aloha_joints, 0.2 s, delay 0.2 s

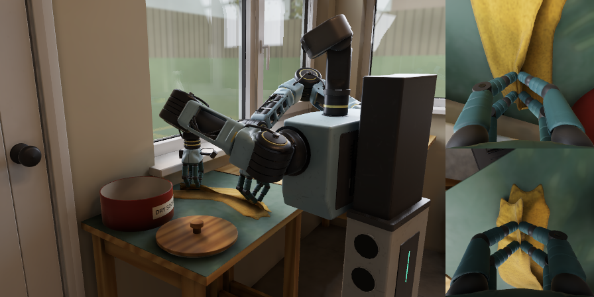R joints 120 5 -111 114 113 -64 20, 301 44 38, 0 0 -100, 21 98 0, 0, tips 19 -10 128, 19 6 127, -19 8 128, -19 -8 128. L joints 112 16 -124 73 119 -71 -9, 551 96 37, 0 0 -100, -56 83 0, 0, tips 19 4 132, 19 -11 132, -19 -11 131, -19 6 132. Torso joints 547. Base. Camera -448 830 466, 73 -64 -24, -66 -75 -1
[1.952, 0.283, -2.163, 1.282, 2.078, -1.248, -0.165, 0.00, 0.019, 0.004, 0.132, 0.019, -0.011, 0.132, -0.019, -0.011, 0.131, -0.019, 0.006, 0.132, 2.095, 0.088, -1.929, 1.994, 1.970, -1.115, 0.354, 0.00, 0.019, -0.010, 0.128, 0.019, 0.006, 0.127, -0.019, 0.008, 0.128, -0.019, -0.008, 0.128, 0.547, 0.000, 0.000, 0.000]

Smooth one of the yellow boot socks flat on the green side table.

[1.960, 0.417, -2.189, 1.378, 2.031, -1.224, -0.178, 0.00, 0.019, -0.024, 0.113, 0.019, 0.029, 0.104, -0.019, 0.029, 0.104, -0.019, -0.033, 0.102, 2.049, -0.040, -1.912, 1.886, 1.956, -1.110, 0.368, 0.00, 0.019, 0.009, 0.119, 0.019, -0.020, 0.110, -0.019, -0.021, 0.109, -0.019, 0.021, 0.109, 0.547, 0.000, 0.000, 0.000]
